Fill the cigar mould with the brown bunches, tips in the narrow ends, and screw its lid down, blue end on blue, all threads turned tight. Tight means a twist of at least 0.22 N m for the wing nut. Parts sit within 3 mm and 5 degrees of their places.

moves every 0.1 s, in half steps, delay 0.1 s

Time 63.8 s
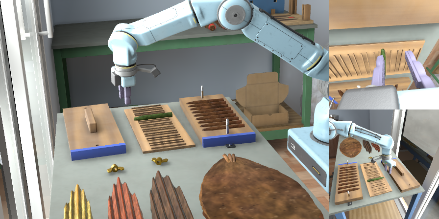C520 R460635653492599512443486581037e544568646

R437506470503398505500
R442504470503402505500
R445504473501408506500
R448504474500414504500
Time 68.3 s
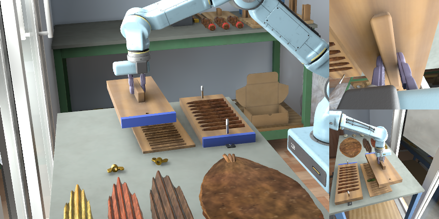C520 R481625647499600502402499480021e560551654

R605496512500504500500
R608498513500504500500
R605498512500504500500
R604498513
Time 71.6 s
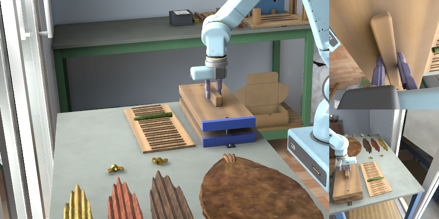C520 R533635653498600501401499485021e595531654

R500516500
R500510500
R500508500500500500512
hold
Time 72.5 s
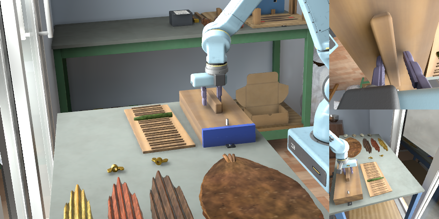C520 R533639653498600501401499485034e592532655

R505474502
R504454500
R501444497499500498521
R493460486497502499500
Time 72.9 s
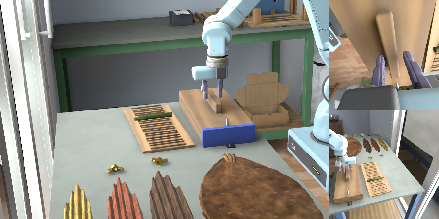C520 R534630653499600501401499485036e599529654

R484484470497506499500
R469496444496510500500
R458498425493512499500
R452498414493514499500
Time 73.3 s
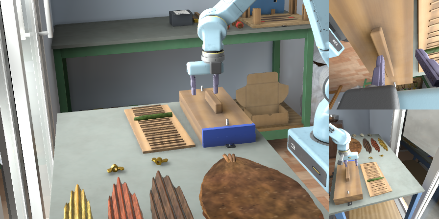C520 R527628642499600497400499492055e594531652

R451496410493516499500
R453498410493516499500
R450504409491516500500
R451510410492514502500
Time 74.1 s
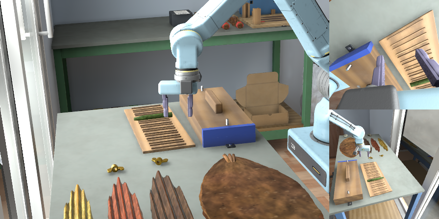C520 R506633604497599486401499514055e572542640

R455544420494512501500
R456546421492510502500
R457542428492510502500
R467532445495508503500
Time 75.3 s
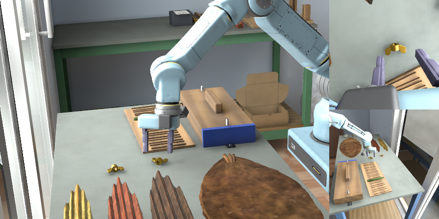C520 R493648582494598480403499525055e557557628

R500530496501504502500
R499520498
R499512498
hold
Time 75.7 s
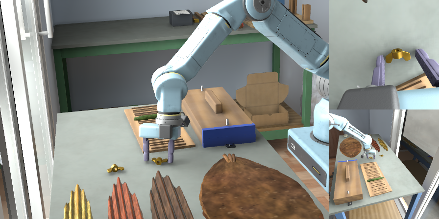C520 R493653581493598481404498527055e555559626

hold
R501500502500500500477
hold
R500500500
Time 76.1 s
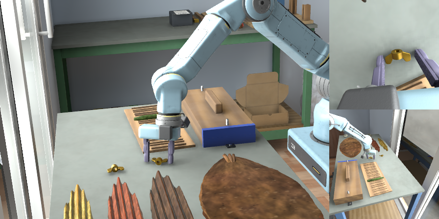C520 R493654581493598481404498527044e555559626

hold
hold
hold
hold
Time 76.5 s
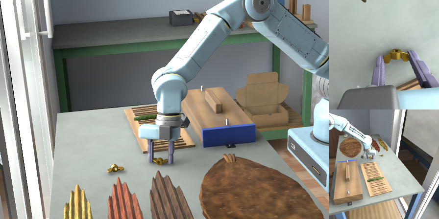C520 R493653581493598481404498527042e555559626

hold
R500482500
R504460503502498499500
R519436517513488496500
R538424533526476494500
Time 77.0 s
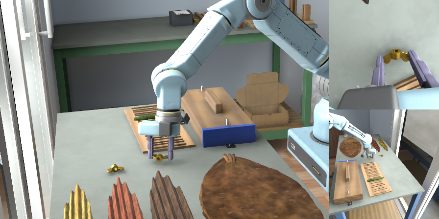C520 R494648582494598482403499525042e559555627

R558424548540466496500
R570434558551458496500
R575442564559456498500
R577448568564454505500
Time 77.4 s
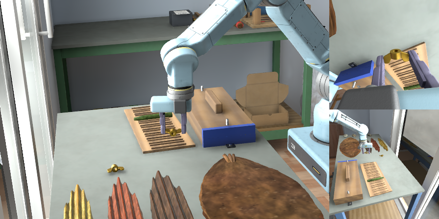C520 R507632592498599512400498499042e572545624

R579460569570454511500
R576476566573456518500
R571494566576458526500
R569506562577462532500
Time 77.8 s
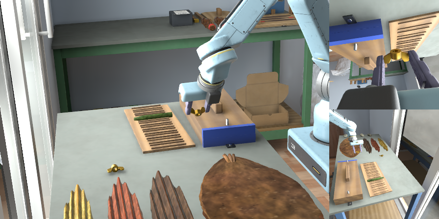C520 R523625607478580556406498466042e589538619

R564518556575464537500
R560522551570466540500
R547520538554474534500
R532514525536482525500
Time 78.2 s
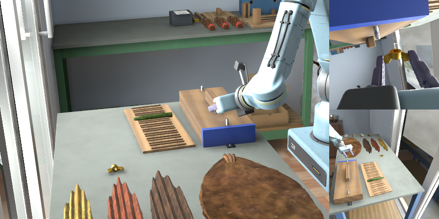C520 R537629618446533577418499443042e594542605

R515506513517492512500
R504502505506498504500
hold
hold
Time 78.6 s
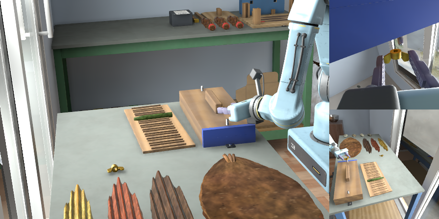C520 R540630620439519577421499438042e594545600

R499504494501500497500
R498508487502500495500
R499508483502500495500
R499508485502498495500
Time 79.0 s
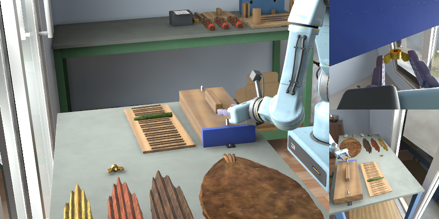C520 R540631619440520577421502438042e593546599

R500510491
R499510498
R498510501
R500508500
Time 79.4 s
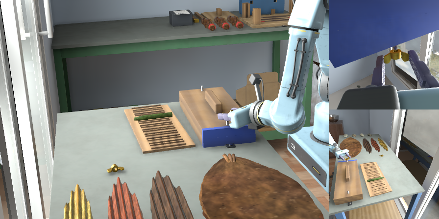C520 R539633617439520577422504438042e592547597

hold
R500502500
hold
hold
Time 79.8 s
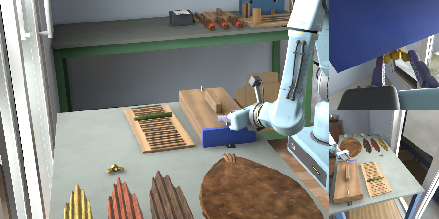C520 R539634617439520577422504437042e592548597

R500504500
R500510500
R500512500
R500510500
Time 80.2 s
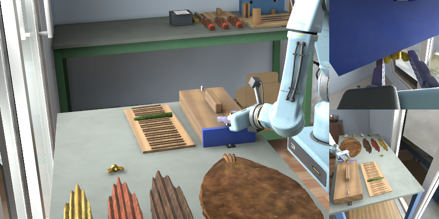C520 R539636617439520577422504438042e591549596

R500506500
R500504500500502500511
hold
R500504500
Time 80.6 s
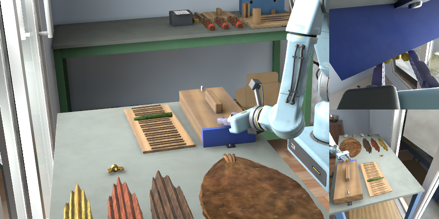C520 R539636617440520577421504438046e591550595

hold
hold
hold
R504500500488506493500
R508500498474518488500
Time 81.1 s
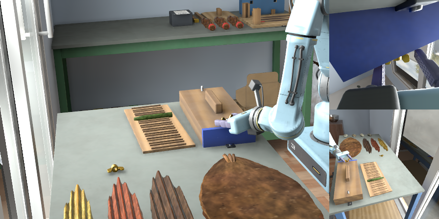C520 R540637617441521578421504439053e591548597

R512498497459542484500
R514500491450562479500
R511500486448574483500
R508500480448580489500
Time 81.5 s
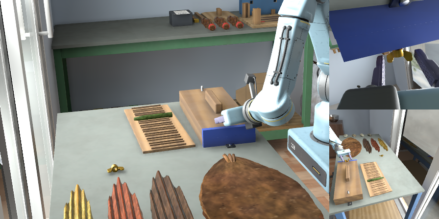C520 R542637616473552581405499469053e588543609

R505500478447582496500
R501500479448584503500
R499500479450584511500
R495500480451582519500
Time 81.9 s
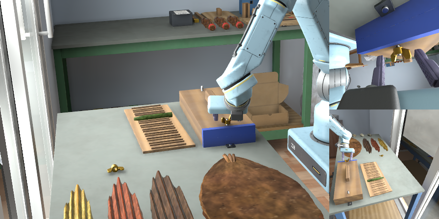C520 R543637611517581557404499530053e583541619

R491498482456582528500
R488500484462584531500
R486500485467582538500
R483500488474576539500
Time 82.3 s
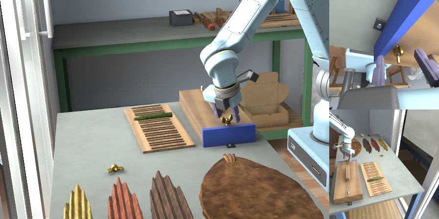C520 R540637607519597515440499580053e588535629

R488498493482560533500
R491500495491540522500
R496500497496518511500
R497500499499506503500
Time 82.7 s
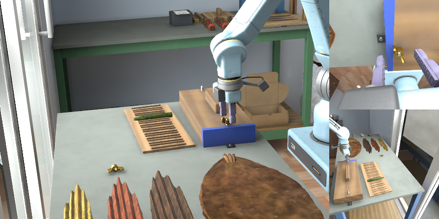C520 R538637606501600500475501597053e594533632

hold
hold
R473500517501500502500
R450502535
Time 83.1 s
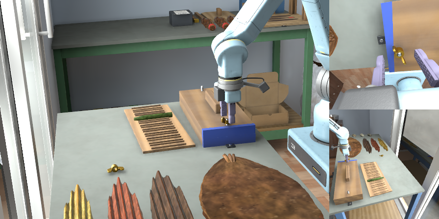C520 R537636606500600499476501597053e593533632

R460502546501500502500
R488500545
R515500541
R532500534
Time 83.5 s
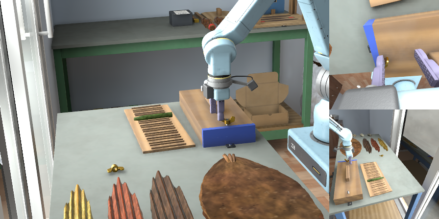C520 R531637615499600500476500597053e592533635

R544500512
R545500492
R530500470
R507500459
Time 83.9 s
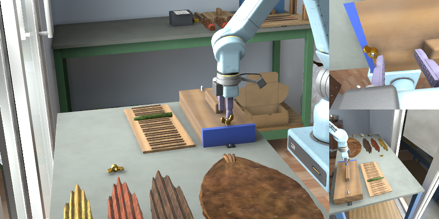C520 R539637617498600500476500597053e597531636

R483502459
R464500471
R456500492
R458500514
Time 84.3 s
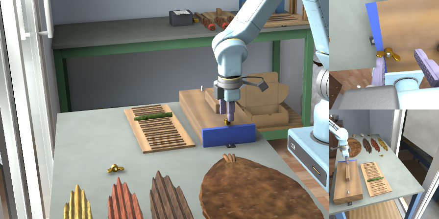C520 R535637610499600500476499597053e592533633

R476500534
R497502541
R522500536
R540500523
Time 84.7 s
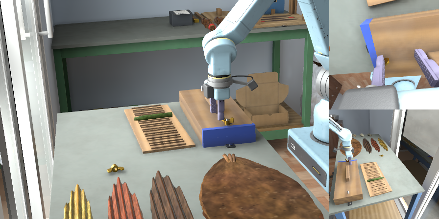C520 R532637616499600500476500597053e592533635

R546500503
R541500483
R519500465
R495502458
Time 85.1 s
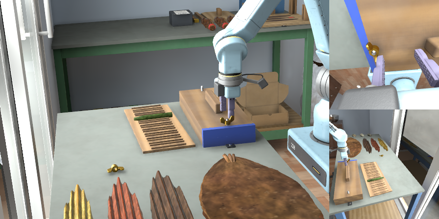C520 R540637616498600500476500597053e597531636

R474502464
R457500480
R453500504
R463500524
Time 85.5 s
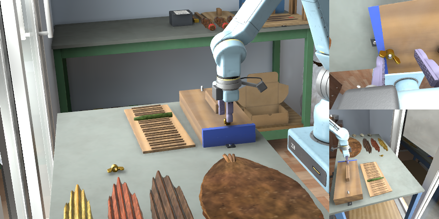C520 R534637610499600500476500597053e591533633

R487500537
R509500542
R531500532
R544500514
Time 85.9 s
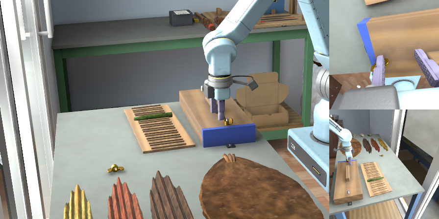C520 R533637617499600500476500597053e593532636

R544500490
R531500472
R508502461
R486502460
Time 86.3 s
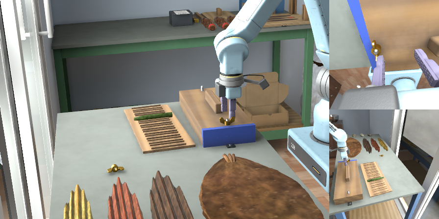C520 R540637615498600500476499597053e596531635

R465502472
R454500491
R459500515
R472500533
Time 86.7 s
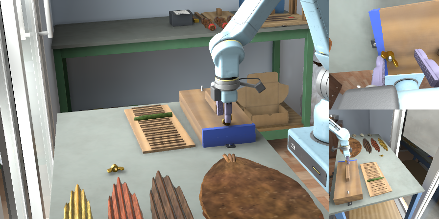C520 R533637610499600500476500597053e591534633

R497500541
R521500539
R540500523
R546500503
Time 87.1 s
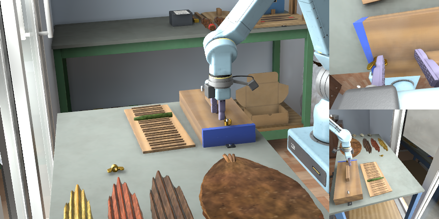C520 R534637618498600500476500597053e594532636

R540500481
R523502465
R494504461
R477504465499500498471
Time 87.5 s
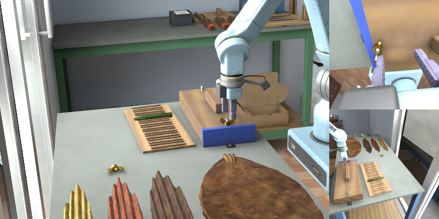C520 R540638613499600500476499597053e595532635

R479504479
R489502492
hold
hold
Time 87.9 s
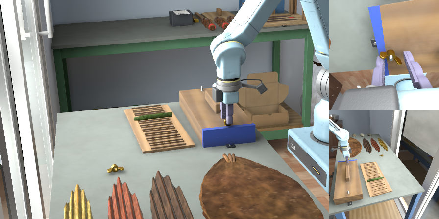C520 R537638610499600500476500597024e593533633

hold
R500500500500502500500
R498500501500512500500
R497500499500528500500
R496500500500552500500
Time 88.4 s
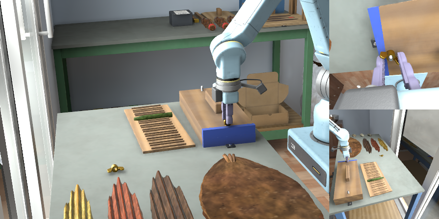C520 R536638610499600500482500598024e593533632

R493502499500570500500
R492502502500578500500
R492502502500578500500
R495502503500562500500
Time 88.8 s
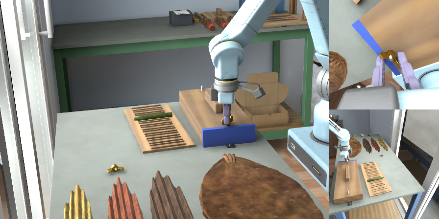C520 R535638610499600500533501594025e593533630

R496502502500540500500
R498502501500520500497
hold
R501502502500506500500
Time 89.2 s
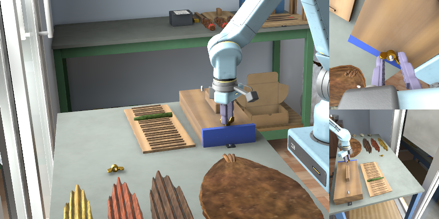C520 R534638610499600500554501584025e593534629

hold
hold
hold
R499500498500496500510
R499496498500490500506
